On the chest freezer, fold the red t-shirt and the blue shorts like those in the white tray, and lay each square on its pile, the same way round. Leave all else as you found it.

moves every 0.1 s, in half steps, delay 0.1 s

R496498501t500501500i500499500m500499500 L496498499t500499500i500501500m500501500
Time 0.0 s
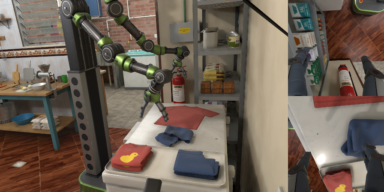C518 R503618531500600500590500457126t500425646i512574647m488574647e453532571 L568618755500600500410500543126t500575645i512426647m488426647e502540725

Rt500509500i500491500m500491500 Lt500491500i500509500m500509500
R498498499499498498500t500512500i500488500m500488500 L496498499499502498500t500488500i500512500m500512500
R501498498497498495500t500511500i500489500m500489500 L496498499497504495500t500489500i500511500m500511500
R502498499496496491500t500510499i500490499m500490499 L496498499496504491500t500489500i500511500m500511500
R502498499495494488500t500511500i500489500m500489500 L494498498495506488500t500489500i500511500m500511500
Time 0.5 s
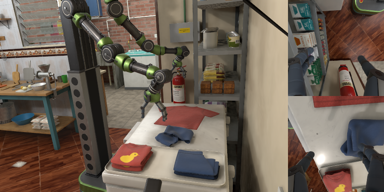C518 R504618531501600499590499457109t500436646i512562647m488562647e452533571 L568618755501600499410501544110t500564646i512437647m488437647e502541725

R505496497492490483500t500511500i500489500m500489500 L494496498494508484500t500489500i500511500m500511500
R509496498489488480500t500512500i500488500m500488500 L491494495493512479500t500489500i500511500m500511500
R511494499488486478500t500511500i500489500m500489500 L490494493491514475500t500489500i500511500m500511500
R513494499484486475500t500511500i500489500m500489500 L487492488489516472500t500489500i500511500m500511500
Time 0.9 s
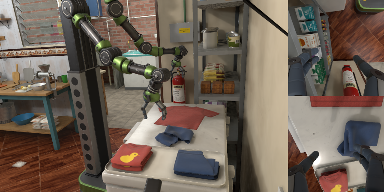C518 R505618530509600496592490462084t500449646i512550647m488550647e448538575 L568618754508600496412509547085t500552646i512450647m488450647e496545725

R514492502485484473500t500511500i500488500m500488500 L484492483490516470500t500489500i500511500m500511500
R515490504483484470500t500512500i500488500m500488500 L481488478490516468500t500489500i500512500m500512500
R517488507481484472500t500512500i500488500m500488500 L478488475490516468500t500488500i500512500m500512500
R514488508480482474500t500504499i500497499m500497499 L477486471492518469500t500496499i500503499m500503499
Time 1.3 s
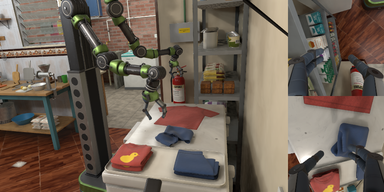C518 R508616530523597489592474471057t500462646i512536647m488536647e441545580 L566617752523597489420526554059t500539646i512462647m488462647e484552722

R513486512480480476500t500514497i500489498m500489498 L474486468494520469500t500486497i500510498m500510498
R508484517481476480500t500505499i500496499m500496499 L473484463499524473500t500496499i500503499m500503499
R502484521478472488500t500513497i500490498m500490498 L472482459505528476500t500487497i500510498m500510498
R497482524479466494500t500497501i500501501m500501501 L471480456510534480500t500502501i500499501m500499501
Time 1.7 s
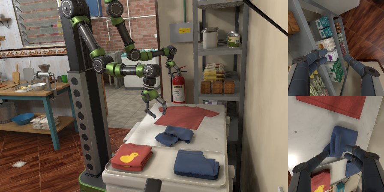C518 R511614532538591482590459485035t500474644i512527646m488527646e434551587 L563614747538591482432541561038t500527644i512472646m488472646e471557719

R495482526478464498500 L469480454512536480500i500499501m500499501
R494480528478464498500 L470480452514536481500t500506502
R493478531477464500500 L468478450514536481500
R493478533477466502500 L465478447515536483500
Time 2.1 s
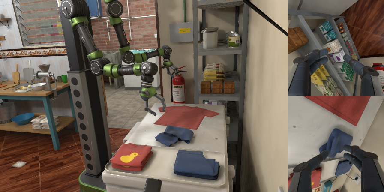C518 R511611536544587479590456507037t500472645i512527646m488527646e428554593 L558611740544587479449543575039t500528645i512472646m488472646e460560714

R493476533478466504500 L464476444516536488500
R493476533481466507500 L464476442519536491500
R492476535482464512500 L465476440520534495500
R492476537484464514500 L463476438519534497500
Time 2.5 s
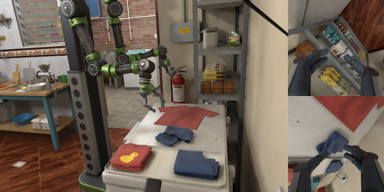C518 R510608541547586477587460529039t500471645i512527647m488527647e423557598 L553608731547586478469539587040t500529645i512472646m488472646e448561710

R489476540485464517500 L461476437519536497500
R486474542486464515500 L461474437519536497500
R484474543486464515500 L460474437521536498500
R482474543486464515500 L460474435521536500500
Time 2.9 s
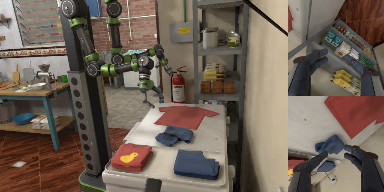C518 R509604547544587479582471550039t500471645i512527647m488527647e420558601 L547604721544587479487529595040t500529645i512472646m488472646e439561710

R483474545486464515500 L459474432519536499500
R483474545487464515500 L461474433519538499500
R483474545487464515500 L459474432519538499500
R483474545487464515500 L459476432519538499500
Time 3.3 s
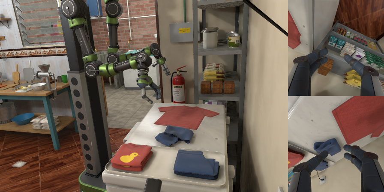C518 R507600555540589481572482567039t500471645i512527647m488527647e416559605 L541600710540590481507518598040t500529645i512472646m488472646e432560711

R483476545489462518500 L459476430518538501500
R485476546491462518500 L459476430519538505500
R483476545493462519500 L461474433519538505500
R484478543493462519500 L461476433519538507500
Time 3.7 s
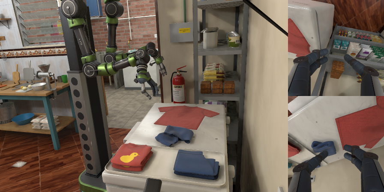C518 R504596562536592483557493582039t500471645i512527647m488527647e412560607 L534596699536592483528507596040t500529645i512472646m488472646e428559715

R484476543493462519500 L461478433517538507500
R484478543493462517500 L461480433517538507500
R484478543495462517500 L460480435517538507500
R484480543495462517500 L461478437517540507500
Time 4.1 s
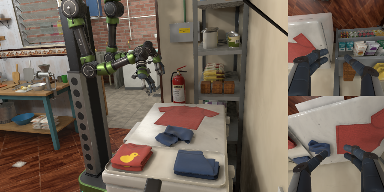C518 R502593569529595486539502592039t500471645i512527647m488527647e410560608 L528593688529595486547498588040t500529645i512472646m488472646e428559719

R484480543495460517500 L463480438516540509500
R484482541495460517500 L463480438514540508500
R487482540498460516500 L465482438514540510500
R490484537498460516500 L466482443512540510500
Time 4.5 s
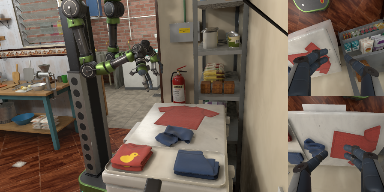C518 R499589576522597489517507598039t500471645i512527647m488527647e407560609 L522590678523597490566492575040t500529645i512472646m488472646e431559721

R493484533500460516500 L468484445512540510500
R495484532500460516500 L467486447512540510500
R496486530500460515500 L469486448512540510500
R496486530501460513500 L470488450510540509500
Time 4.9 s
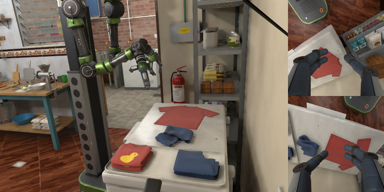C518 R498587582515599492494509599039t500471645i512527647m488527647e407561610 L517587669516599493581491558040t500529645i512472646m488472646e435560721

R496488528501460513500 L472488453510540509500
R495490526501460511500 L473490457508542508500
R495490524500458508500 L474490459507542506500
R496492522500458508500 L477492462505542505500
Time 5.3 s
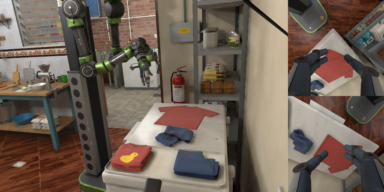C518 R498585586509599495472507596039t500471645i512527647m488527647e407561610 L512585661510599496592493537040t500529645i512472646m488472646e438560719

R497492520500458506500 L478492467505540505500
R497494518500460506500 L481494470505540505500
R498494516502460507500 L484494475505540505500
R498496514502460507500 L488496478503540505500
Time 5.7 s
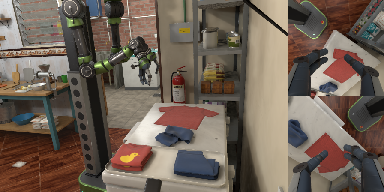C518 R497584590506600497450505586039t500471645i512527647m488527647e405561610 L508584655506600498599495515040t500529645i512472646m488472646e440560718

R497496512502460507500 L488496482503540505500
R498498508501464504500 L489498487503536505500
R496498505501468504500 L492498492503532505500
R497498503501474502500 L493498494501526502500
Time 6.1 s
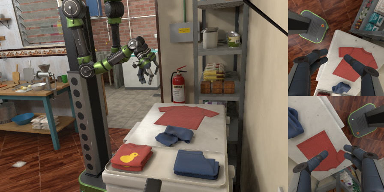C518 R497584592502600499432502573039t500471645i512527647m488527647e404561610 L507584652502600499600498493040t500529645i512472646m488472646e440560718

R497498503501478502500 L497498497501522502500
R499498502501484502500 L498498499499516502500
R499498502501488502500 L498498499499512502500
hold
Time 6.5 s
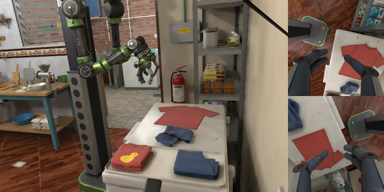C518 R497584592501600500423501563039t500471645i512527647m488527647e404561610 L506584651501600500598500479040t500529645i512472646m488472646e440560718

hold
L498500501
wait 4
R496500501 L498498501
hold
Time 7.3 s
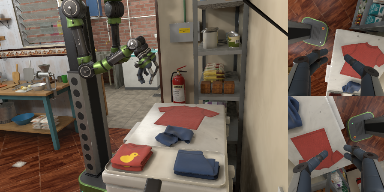C518 R497584592500600500421500561039t500471645i512527647m488527647e404561610 L506584651500600500597500477040t500529645i512472646m488472646e440560718

R496498501 L496498501
hold
R498498501
hold
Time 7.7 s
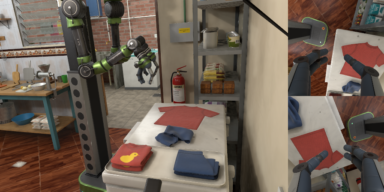C518 R497583592500600500421500561039t500471645i512527647m488527647e404561610 L506584651500600500597500477040t500529645i512472646m488472646e439560718

hold
B501499501
B509494507
B523487518
B537479529
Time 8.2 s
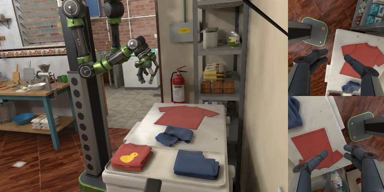C518 R498583592500600500420500560039t500471645i512527647m488527647e405561609 L507583651500600499597500478040t500529645i512472646m488472646e440560717

B544475535
B544475535
B537479530
L496498507 B524486519
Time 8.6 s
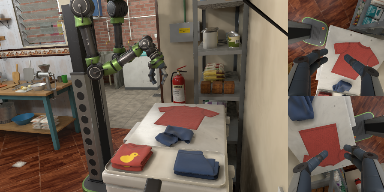C518 R518584583500600501415499552039t500471645i512527647m488527647e421561594 L521584643500600500599500487040t500529645i512472646m488472646e446560705

hold
hold
hold
hold
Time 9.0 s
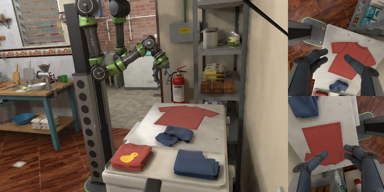C518 R521583584500600500414500550039t500471645i512527647m488527647e427561589 L523583643500600500599500489040t500529645i512472646m488472646e448560702

R508504492500500500500
hold
hold
hold
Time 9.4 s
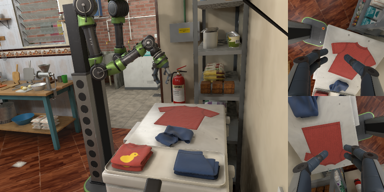C518 R522584583500600500414500550039t500471645i512527647m488527647e427561589 L523584643500600500599500489040t500529645i512472646m488472646e449560701

hold
hold
hold
hold
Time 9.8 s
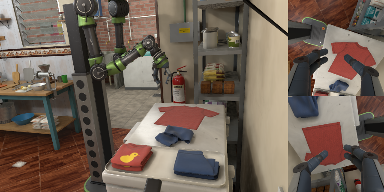C518 R522583584500600500414500550039t500471645i512527647m488527647e427561589 L523583643500600500599500489040t500529645i512472646m488472646e449560701

hold
R501502498 L501502498
R498508499e500508500 L498508499e500508500
R496518501e498520499 L496518501e500520500
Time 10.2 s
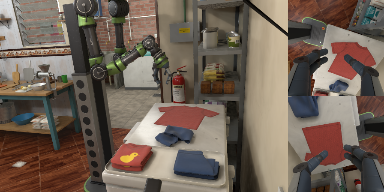C518 R522584583500600500414500550039t500471645i512527647m488527647e427561589 L524584643500600500599500489040t500529645i512472646m488472646e449560701

R495532503e500536500 L495532503e500536500
R496546501e500548500 L496546501e500548500
R498560501e498554499 L498560501e498554501
R500566500e496556499 L500566500e497556503
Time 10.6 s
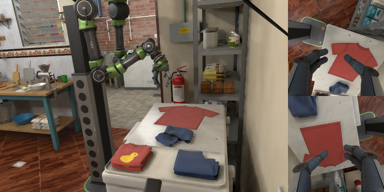C518 R522589583500600500414500550039t500471645i512527647m488527647e427565589 L523589643500600500599500489040t500529645i512472646m488472646e448565701

R500562500e498556499 L500564500e498556501
R498558501e498556499 L498558499e499556502
R498554501e500556500 L498554501e500556500
R498554501e500556500 L498554501e500556500
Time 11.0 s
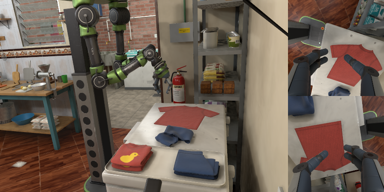C518 R522600583500600500414500550039t500471645i512527647m488527647e426574589 L523600643500600500599500489040t500529645i512472646m488472646e448574702

R498556499e500556500 L498556501e500556500
R498554499e502556501 L498554499e500556500
R498554499e500556500 L498554499e500556500
R498554501e500556500 L498552499e500556500
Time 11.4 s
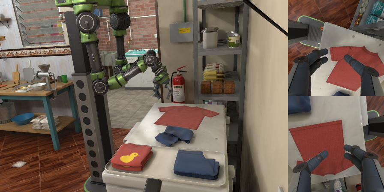C518 R522609583500600500414500550039t500471645i512527647m488527647e426583589 L523609643500600500599500489040t500529645i512472646m488472646e448583702

R498554501e500556500 L498554501e500556500
R498552501e502556501 L498552501e501556498
R498552499e502556501 L498554501e500556500
R498552499e502556501 L498552499e501556498
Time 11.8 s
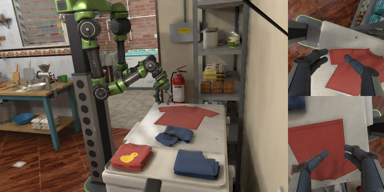C518 R522618583500600500414500550039t500471645i512527647m488527647e426592589 L523618643500600500599500489040t500529645i512472646m488472646e448592702

R498554499e500556500 L498556499e500556500
R498554501e500556500 L498554499e501556498
R498550501e502556501 L498550501e502556499
R499540502e506552500 L498538501e505554495
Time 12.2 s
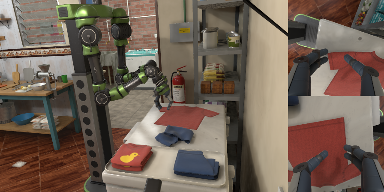C518 R522627583500600500414500550039t500471645i512527647m488527647e426601589 L523627643500600500599500489040t500529645i512472646m488472646e448601702

R500524500e506538500 L498524501e504538495
hold
hold
hold
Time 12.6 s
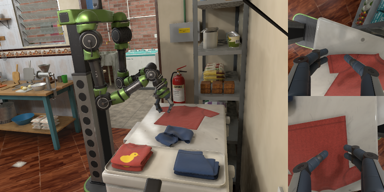C518 R522631583500600500414500550039t500471645i512527647m488527647e427608589 L523631643500600500599500489040t500529645i512472646m488472646e449608701

hold
R494502498t500502500i500498500m500498500 L499502496
R490502493t500510498i500492498m500492498 L499502489500502500500
R483504487500502500500t500502500i500498500m500498500 L499504481500506500500
R477506479t500511497i500491498m500491498 L499506473500508500500
R470510473500504500500t500498501i500502501m500502501 L500508465500510500500
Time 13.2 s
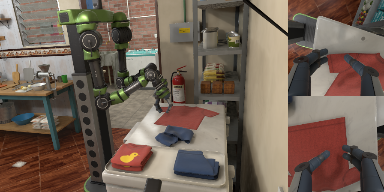C518 R521631582500600500414500550029t500477644i512523646m488523646e426608589 L523631642500600500599500488040t500529645i512472646m488472646e449608701

R467512470i500501501m500501501 L499510458500512500500
R467512470500504500500t500495502 L499512458500514500500
R468514472500504500500 L499514460500514500500
R470514475 L500516465500514500500
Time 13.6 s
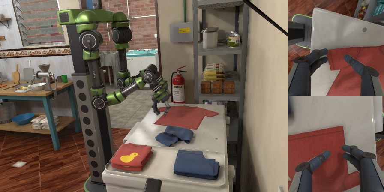C518 R516633578500600500415500552030t500476645i512523647m488523647e421608589 L523633636500600500598500482040t500529645i512472646m488472646e452608698

R473516476500504500500 L498516468498512499500
R479518480500504500500 L497518474498512499500
R482518483500504500500 L498516479498512499500
R485520487 L497518482500512500500
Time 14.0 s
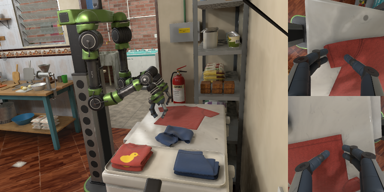C518 R512635574500600500416500554031t500475645i512524647m488524647e416608589 L523636630500600500597500475040t500529645i512472646m488472646e454608697

R488520490 L497518487
R490522493 L496520491
R491522493 L496522493
R493522496 L495522495
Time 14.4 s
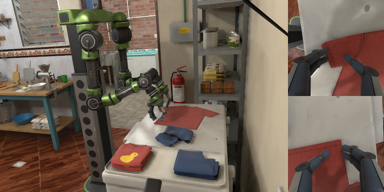C518 R510639572500600500416500555031t500475645i512524647m488524647e413608590 L523639628500600500595500470040t500529645i512472646m488472646e454608696

R495520496 L497520497
R498516499 L498516499
R498512499 L498510499
L498506499
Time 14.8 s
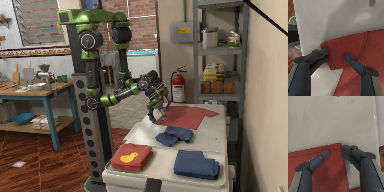C518 R509642571500600500416500555031t500475645i512524647m488524647e412608590 L523642627500600500595500470040t500529645i512472646m488472646e453608697

R498506499500502500500
hold
Rt500499501
Rt500498501
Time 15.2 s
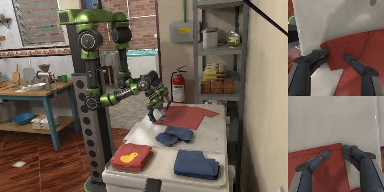C518 R509642571501600500417501555030t500476645i512524647m488524647e411608590 L523642627500600500595500470040t500529645i512472646m488472646e454608697

Lm500500501
Rt500504501i500495500m500495500 L500504500t500495500i500504500m500504500
R501504498 L502506499
R502504499t500504500i500495500m500495500 L504506499t500495500i500504500m500504500
R503506497t500505500i500495500m500495500 L506506500t500495500i500504500m500504500
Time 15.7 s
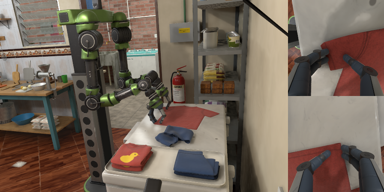C518 R510642571501600500417501556024t500479646i512520647m488520647e411608590 L523642626500600500595500470034t500526645i512475646m488475646e454608697

R502506499t500505500i500495500m500495500 L506506500t500495500i500504500
R503504497i500495500m500495500 L506506500i500504500m500504500
R502504499t500504500i500495500m500494500 L504506499t500496500i500504500
R503504497t500504500i500495500m500494500 L504506499t500496501i500504501m500503501
